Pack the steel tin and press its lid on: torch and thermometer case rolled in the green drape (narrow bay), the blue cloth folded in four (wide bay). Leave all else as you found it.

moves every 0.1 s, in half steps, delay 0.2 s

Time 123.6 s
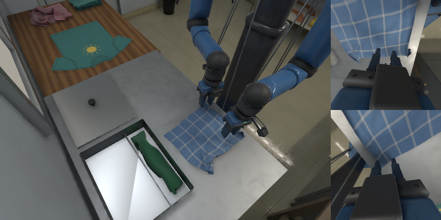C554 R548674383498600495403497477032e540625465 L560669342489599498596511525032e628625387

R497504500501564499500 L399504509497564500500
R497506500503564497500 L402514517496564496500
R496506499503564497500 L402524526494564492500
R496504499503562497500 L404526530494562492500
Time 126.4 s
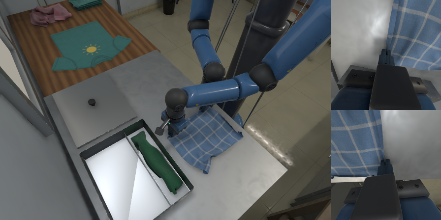C554 R548683382500600500431500572002e541626461 L512683349500600500566500425003e588620372

R501506498
hold
hold
hold
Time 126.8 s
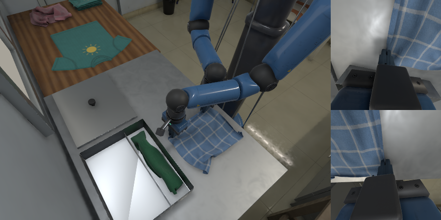C554 R549683381500600500431500572002e541626461 L512683348499600500566500425003e589620372

R497484500499496501500 L505482494497496503500
R496460499496492504500 L508460485495492506500
R491440498494486510500 L509440481496486510500
R486434498491482513500 L511434478497480513500
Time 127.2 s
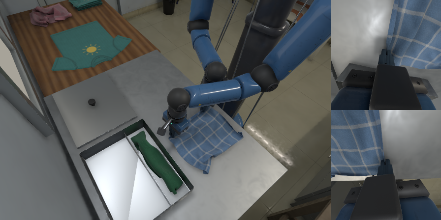C554 R548679381499600498429500570002e541626461 L513679347497600498568500427003e591621372

R479438497490478515500 L513438477500476516500
R471444496490476515500 L513444474501472517500
R469448496488474516500 L513448474503470518500
R470450498487474515500 L513450474505470518500
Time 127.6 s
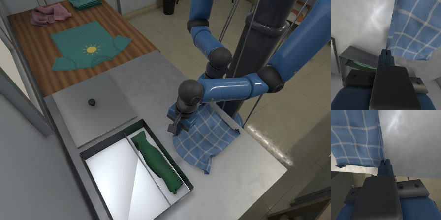C554 R543665380489599489418497558002e540626464 L516665342486599496579509440003e597623372

R471450496487474515500 L514450472504470520500
R471448496488474516500 L514448472503470518500
R470448495490474518500 L513448474503470518500
R468450493491474516500 L511450475503470518500
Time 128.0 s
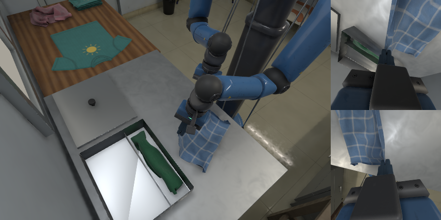C554 R537654380481595477409492541002e540625468 L518654336473596494589522460003e602624372

R465452491494474516500 L511452475505470518500
R464452487497474519500 L511452475505470518500
R461452484499474523500 L511452478505470518500
R461452481501474523500 L512454481505470518500
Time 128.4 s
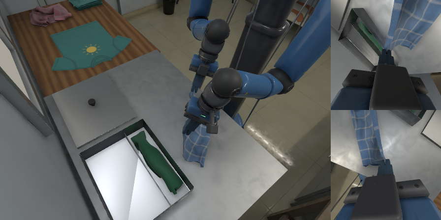C554 R529643377475591468404482522002e541625468 L521643330462592489591536482003e605625373

R461452481501476523500 L512454481505470518500
R459452480501476523500 L512452481507470517500
R456454480501474523500 L512452481507470517500
R458454479503474524500 L512454481505470518500
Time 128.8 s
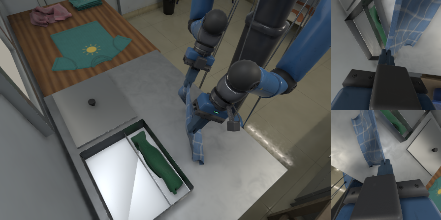C554 R520632373466587463406465504002e542626462 L524632326453586483587549505003e607625373

R458452479504476525500 L512454484505470518500
R456450477506476524500 L510452485507470517500
R457452476506476524500 L508452488505472515500
R456454474507476525500 L504454490505472515500
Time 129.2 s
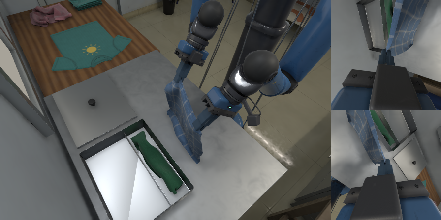C554 R511622368459581458415450485002e541626453 L526622322446581476576559527003e608625373

R454454473512478526500 L502454491505474515500
R456456474513480525500 L501456496507476514500
R465464480510482519500 L501466496506480511500
R477476487505488515500 L501476499503486508500
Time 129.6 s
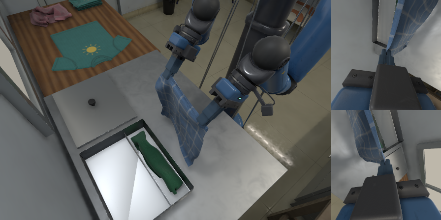C554 R501612362452576457430437467002e539625442 L527611321443576468562565543003e606624371

R488488495 L501486499
R497494500500498503500
R500498500
L500500500500498500500
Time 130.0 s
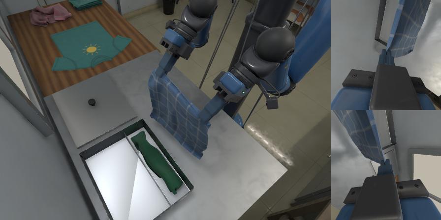C554 R498608361450574456436433461002e538624439 L527608320442574466557567548003e605624371

hold
hold
hold
hold
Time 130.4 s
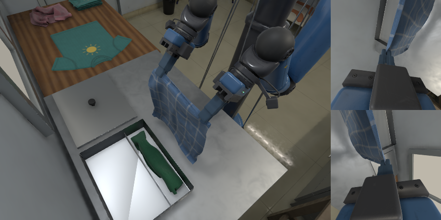C554 R497609360450574456436433461002e538624439 L527608320442574466557567548003e605624371

hold
hold
hold
hold
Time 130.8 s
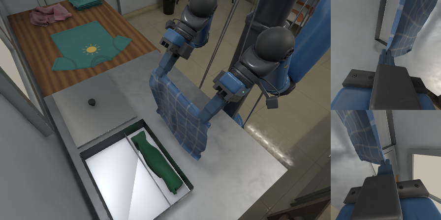C554 R498609360450574456436433461002e538624439 L527608320442574466557567548003e605624371

hold
R502528504502500494500 L503530503505502494500
R508560509506498487500 L506560508510502485500
R520578520510498482500 L520578520514502481500
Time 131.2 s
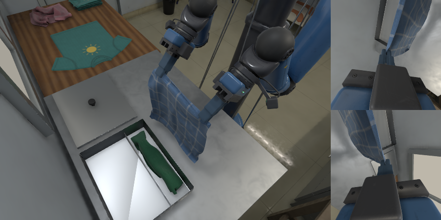C554 R498611361451575456435435461002e538625440 L527611320443576467558565549003e605624371

R534584530513498479500 L534584530516502479500
R545584537514498478500 L545584537514502478500
R552580541516496479500 L552580541513502479500
R554576542514496481500 L554578542512502481500
